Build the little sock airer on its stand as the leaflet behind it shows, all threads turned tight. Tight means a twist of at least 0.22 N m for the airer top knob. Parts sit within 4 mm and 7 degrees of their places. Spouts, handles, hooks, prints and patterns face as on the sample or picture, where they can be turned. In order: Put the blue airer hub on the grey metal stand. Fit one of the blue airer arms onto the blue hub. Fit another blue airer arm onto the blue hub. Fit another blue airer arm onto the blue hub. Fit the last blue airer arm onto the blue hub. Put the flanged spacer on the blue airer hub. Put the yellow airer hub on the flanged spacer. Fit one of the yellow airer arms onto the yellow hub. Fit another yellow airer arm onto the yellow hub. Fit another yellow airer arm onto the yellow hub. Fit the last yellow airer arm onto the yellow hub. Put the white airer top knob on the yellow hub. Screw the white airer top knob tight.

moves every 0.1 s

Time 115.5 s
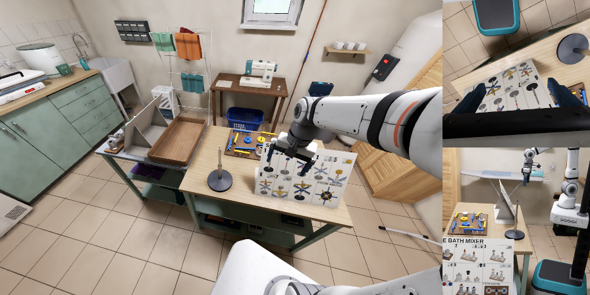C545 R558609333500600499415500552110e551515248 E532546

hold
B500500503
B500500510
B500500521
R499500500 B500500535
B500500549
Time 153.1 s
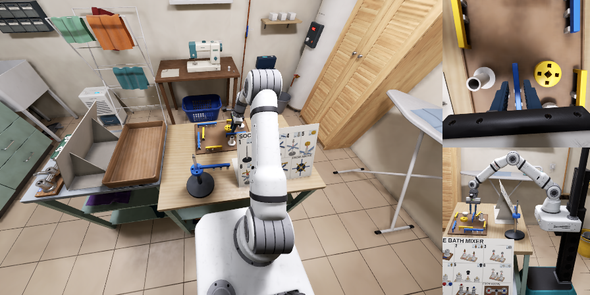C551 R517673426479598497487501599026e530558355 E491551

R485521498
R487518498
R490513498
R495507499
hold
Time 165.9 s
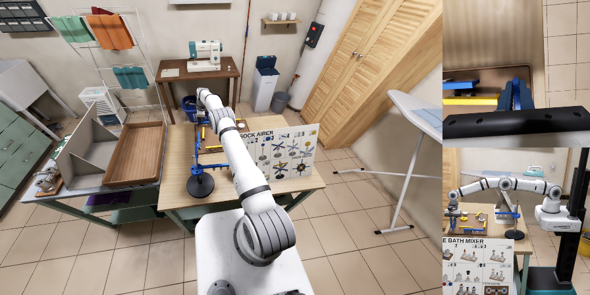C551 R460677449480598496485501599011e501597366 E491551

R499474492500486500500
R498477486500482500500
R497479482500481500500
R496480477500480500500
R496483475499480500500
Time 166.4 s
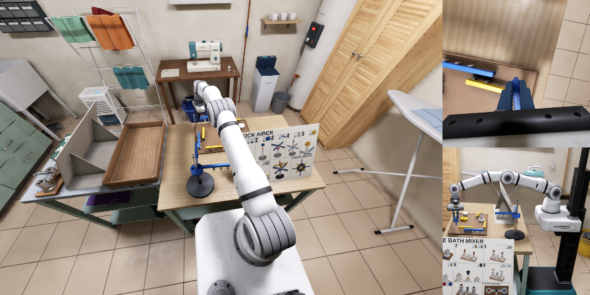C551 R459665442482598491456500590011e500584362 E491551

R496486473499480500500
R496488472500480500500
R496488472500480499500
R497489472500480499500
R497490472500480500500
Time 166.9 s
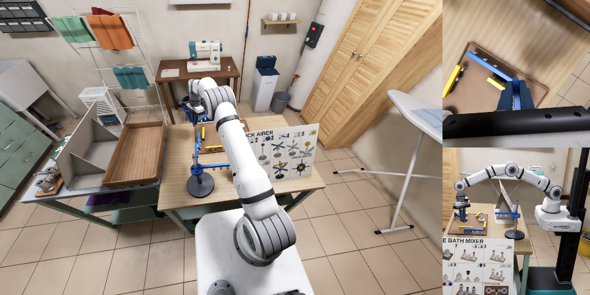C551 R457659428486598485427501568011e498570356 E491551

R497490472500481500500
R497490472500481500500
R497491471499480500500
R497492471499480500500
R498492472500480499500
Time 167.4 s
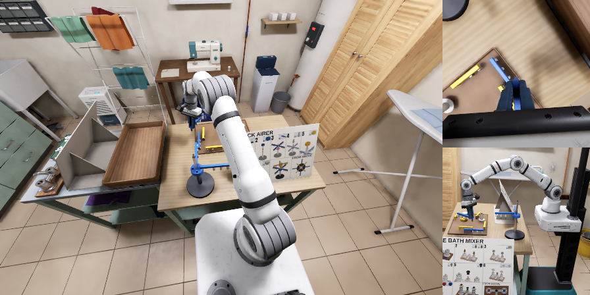C551 R455654413492598480408500539011e496558348 E491551

R498492472500480499500
R498492472500481500500
R499492473500481500500
R499492473500480500500
R498492473500480500500
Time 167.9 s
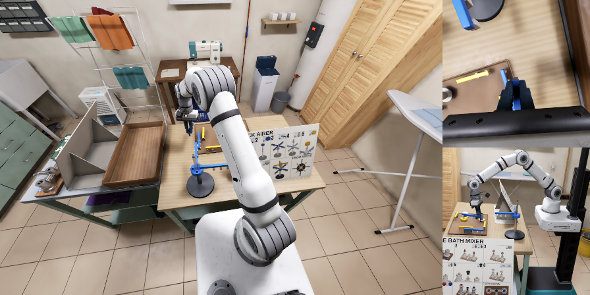C551 R455651399499598479400500504011e495549339 E491551

R498492473499480500500
R499493474499480500500
R499493474500480500500
R499493474500481499500
R500492473500481499500
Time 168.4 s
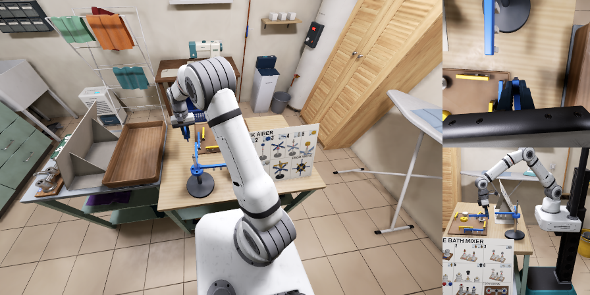C551 R454647386506598480404500472011e494541330 E491551

R500493474500480500500
R500493475500480500500
R500493475500481500500
R499493475500481500500
R500493475499480500500
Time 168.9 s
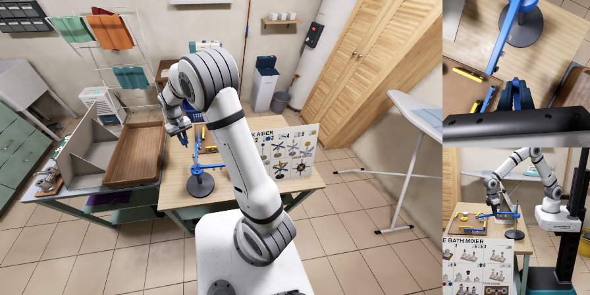C551 R454643372513598484422500438011e494534320 E491551

R500493475499480500500
R501493475500480500500
R501493475500480500500
R502493475500480500500
R501494475500481500500
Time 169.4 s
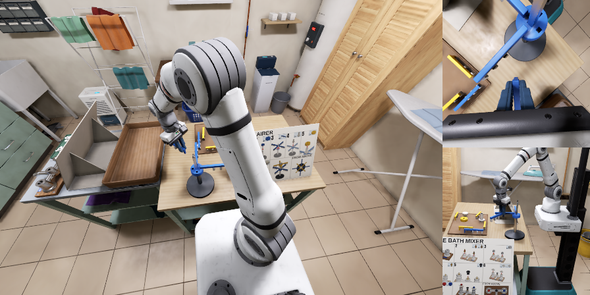C551 R455640359518598489450500414011e496528311 E491551

R501494475500481500500
R502494475500480499500
R503493475500480499500
R503494475500481500500
R505495475499481500500
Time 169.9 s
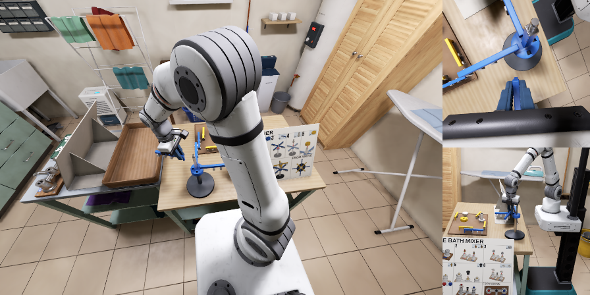C551 R456637346521598496483500402011e499523300 E491551

R506496475499481500500
R507497478500483500500
R508499482500485500500
R507502489500489500500
R506504495500493500500
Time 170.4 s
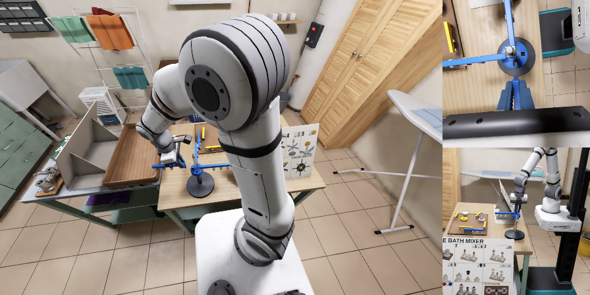C551 R459636336521598502511500401011e504519293 E491551

R504503499
R502501500500499500500
hold
hold
R505500501
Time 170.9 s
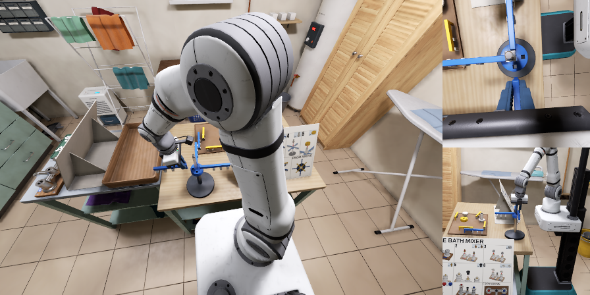C551 R460637336522598503514500401011e504519292 E491551

R511501502
R514502503
R513503502
R508504501
R504505501
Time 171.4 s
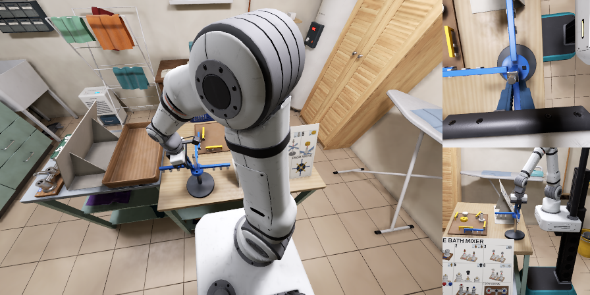C551 R466639337521598503514500401011e507518292 E491551

R502506501
R501507500
R500510500500500499500
R500513500500500498500
R500515500
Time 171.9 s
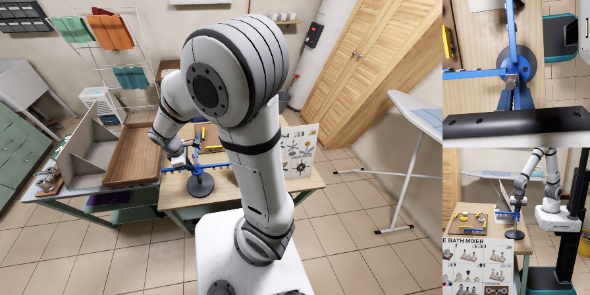C551 R466643337523597503514499401011e504519294 E491551

R500515500
R501511500
hold
R501505500500500500500
hold
hold
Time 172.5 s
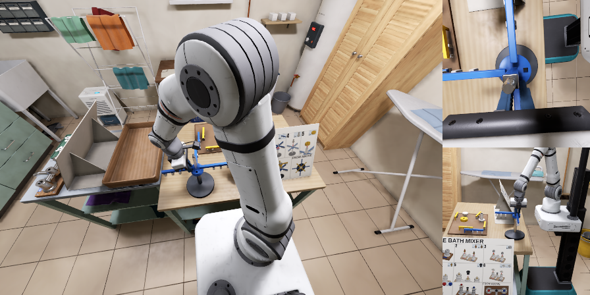C551 R466645337524597503514500401011e502520296 E491551

R501501500
R501497500
hold
hold
hold
R500500500
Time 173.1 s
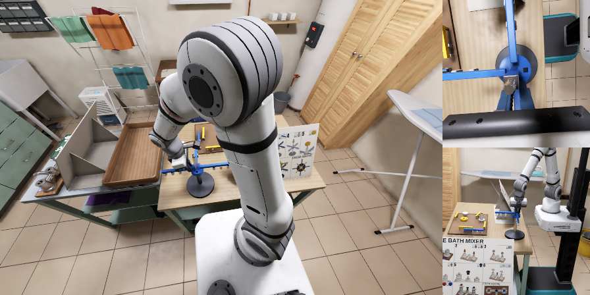C551 R466645337523597503514499401011e503520295 E491551

R500502500500500499510
R500502500500500500509
hold
hold
R500498500500500499506
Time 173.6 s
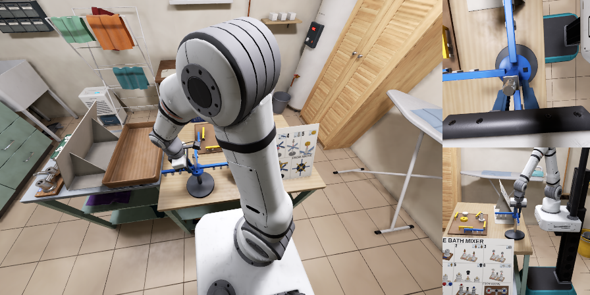C551 R466645337523597503514499401020e502520296 E491551

R498489500
R494480501500498500500
R487478507500492501500
R481483515500486500500
R478493524500482500500
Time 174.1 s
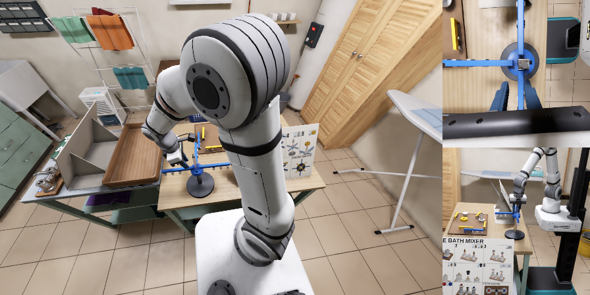C551 R461637340523597505524499403026e503519294 E491551

R479501529500481500500
R482506533500481501500
R484509535500481501495
R488511537501480500500
R491512538501480500500
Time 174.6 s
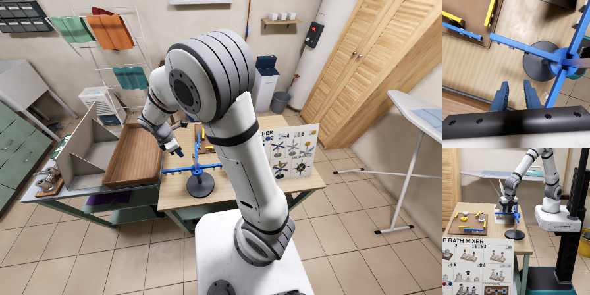C551 R452640357520597512556499417023e496525303 E491551

R494513540500480501500
R497514542500481501500
R501515543500481501500
R504515543501480500500
R507516543501480500500
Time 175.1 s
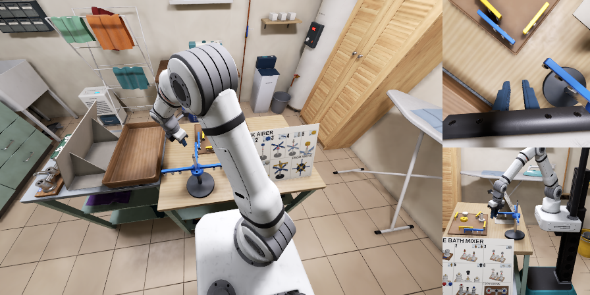C551 R451648378513598517581499442021e492532315 E491551

R510516542500480500500
R512517542500481501500
R513517541500481501500
R514518539500480500500
R514519537500480500500
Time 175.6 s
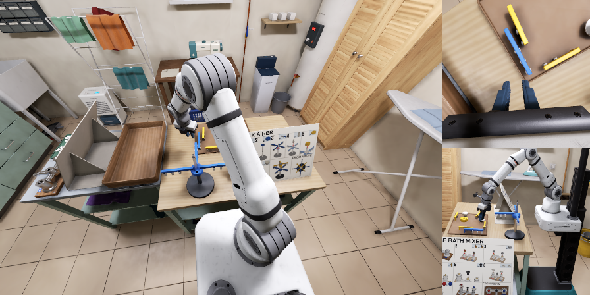C551 R457657400506598519596499473021e494540329 E491551

R514520535501480500500
R512521533501481500500
R509520528500483500500
R506519523500485500500
R503515516500489500500
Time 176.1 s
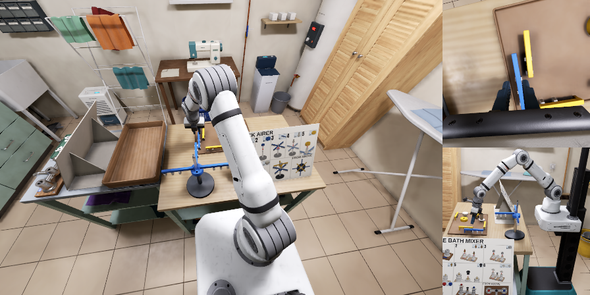C551 R462668415499598520600500505021e496550341 E491551

R501511510500493500500
R499505505501496500500
hold
hold
hold
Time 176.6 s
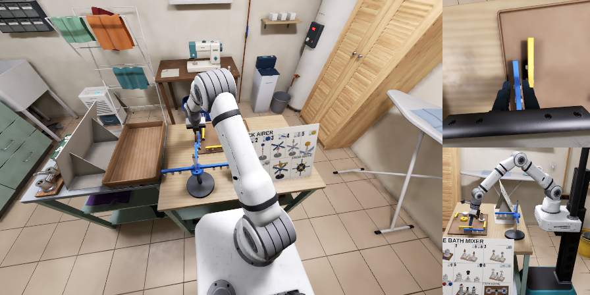C551 R462670418498598520599500512021e496553343 E491551

R499508505497500500500
R499515510495500499500
R498521515494500499500
R498521515495500499500
R499516511496500500500
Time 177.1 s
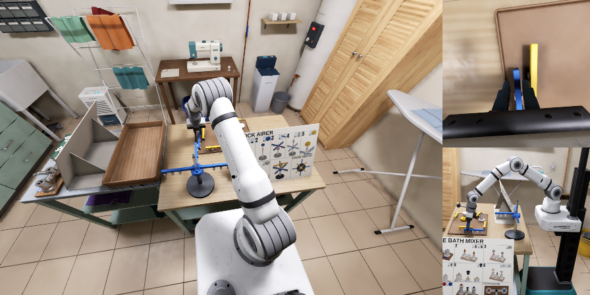C551 R462678423499599513599499512021e494563350 E491551

R500511507497500500500
R500506504
R500504503499500500500
R499502502
hold
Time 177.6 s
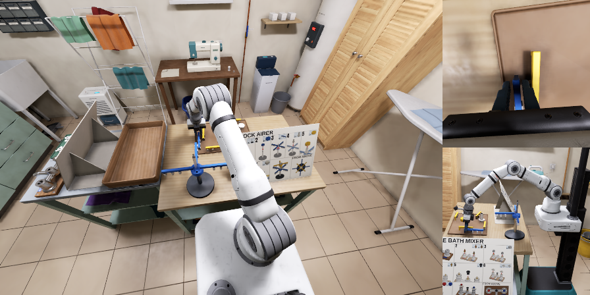C551 R461682426499600509599500512021e494568353 E491551

hold
R500499499500500500479
hold
hold
R500500500
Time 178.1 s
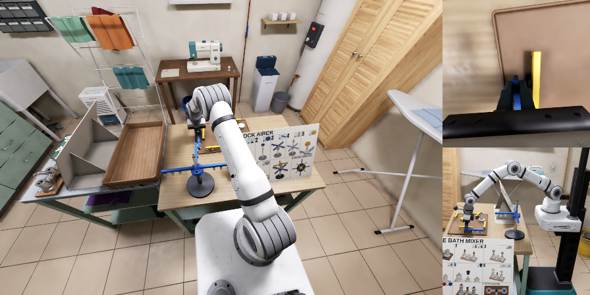C551 R461682426499600509599500512011e494568353 E491551

hold
hold
R500489500
R501477499
R506464494
R512460487500501500500
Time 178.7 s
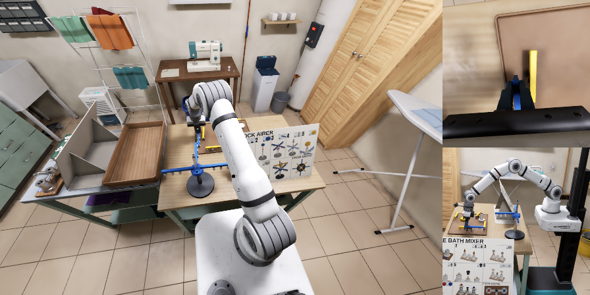C551 R462674425499600510599500512011e496562350 E491551

R518457479500502500500
R522458473499503500500
R524460469499504499500
R524463466499505499500
R523465463500506500500
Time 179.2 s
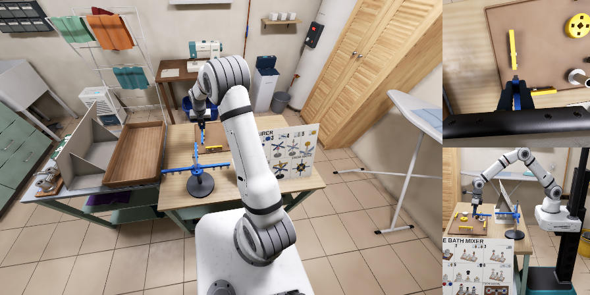C551 R472655413500600510600500508011e504541336 E491551

R522467461500506500500
R521469459499506500500
R520472457499505499500
R518474454499504500500
R516476452499503500500
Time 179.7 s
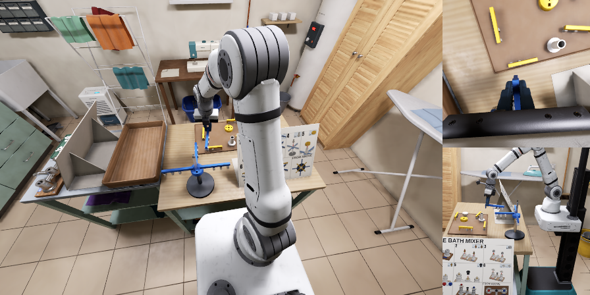C551 R484637390501599510600500497011e513524315 E491551

R515479450
R513483449
R510486448499499500500
R507490446499497500500
R503494445499494500500
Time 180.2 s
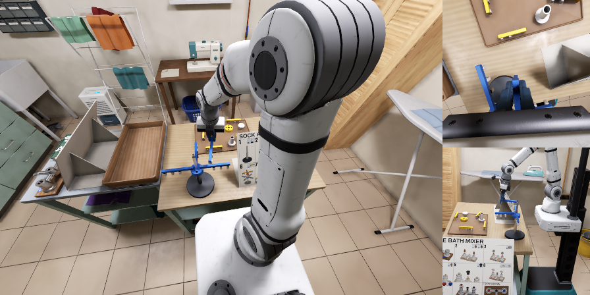C551 R490629364500600510600500498011e523515291 E491551

R500498445500492499500
R495503446500492500500
R490508449499492500500
R487511457499493500500
R485512467499495500500
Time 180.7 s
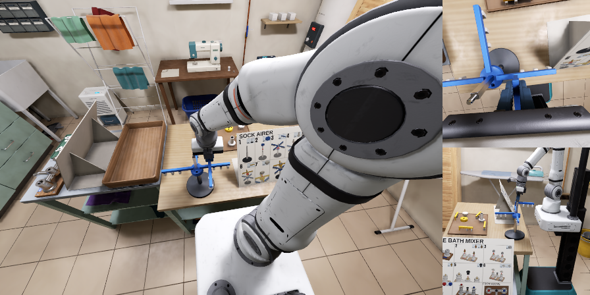C551 R487631337500599510599499511011e530513274 E491551

R486510479499497500500
R488508489
R493504496
R497501499
hold
